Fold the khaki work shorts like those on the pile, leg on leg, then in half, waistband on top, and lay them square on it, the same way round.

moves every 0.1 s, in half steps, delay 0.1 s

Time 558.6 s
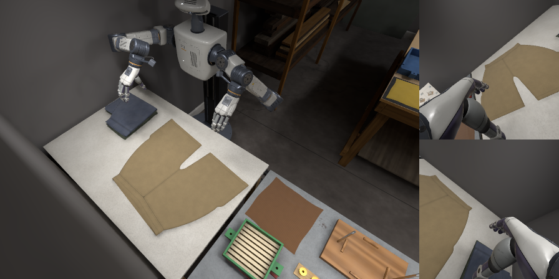C552 R407692468500600500436500423096t515488623i521606624m504606625r487607622l472604602e374670550 L514698427500600500564500577096t515512623i521394624m504394625r487393622l472396602e579709472

hold
B500502502
B500509508
B500519517
B500529527
B501538535
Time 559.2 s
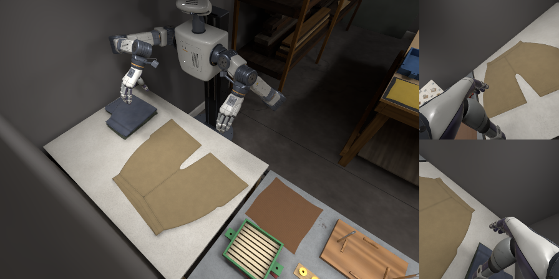C552 R419692459500600500440500420096t515488623i521606624m504606625r487607622l472604602e380670541 L528698424500600500560500580096t515512623i521394624m504394625r487393622l472396602e589709472

B502547543
B503554549
B506560554
B509565559
B512569563
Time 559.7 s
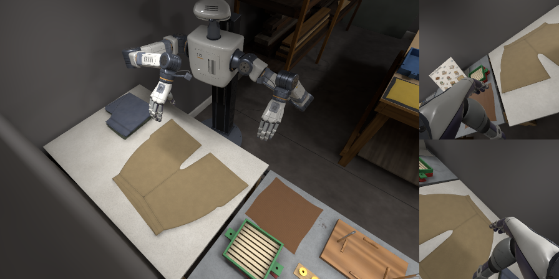C552 R466692427500600500456500410096t515488623i521606624m504606625r487607622l472604602e410670503 L580698413500600500544500590096t515512623i521394624m504394625r487393622l472396602e628709472

B516570564
B519570565
B521569564
B524565562
B526560559
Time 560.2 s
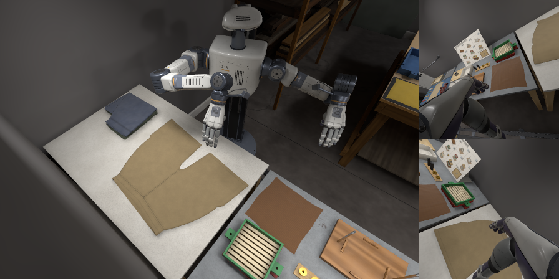C552 R520692397500600500476500403096t515488623i521606624m504606625r487607622l472604602e454670456 L634698407500600500524500597096t515512623i521394624m504394625r487393622l472396602e673709476

B526554555
B525548549
B523539542
B521532535
B516523527
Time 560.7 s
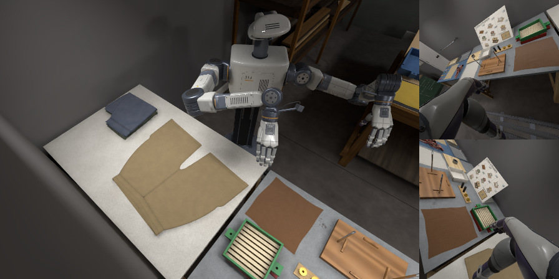C552 R565692378499600500492500400096t515488623i521606624m504606625r487607622l472604602e489670425 L675698406499600500508500600096t515512623i521394624m504394625r487393622l472396602e702709481

B511516518
B505508509
hold
hold
hold
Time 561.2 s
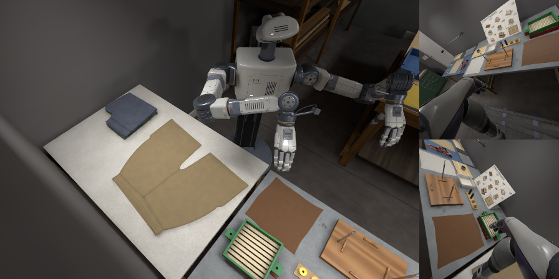C552 R573692375500600500496500400096t515488623i521606624m504606625r487607622l472604602e496670419 L682698407500600500504500600096t515512623i521394624m504394625r487393622l472396602e707709482

hold
hold
hold
hold
hold
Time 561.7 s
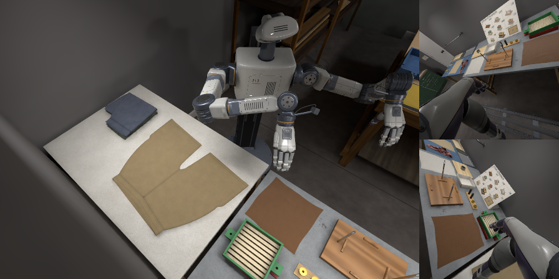C552 R573692375500600500496500400096t515488623i521606624m504606625r487607622l472604602e496670419 L682698407500600500504500600096t515512623i521394624m504394625r487393622l472396602e707709482

hold
hold
hold
R502502501501500498500
R504506502503502493500e493500501
R507512503509504484500e486500503
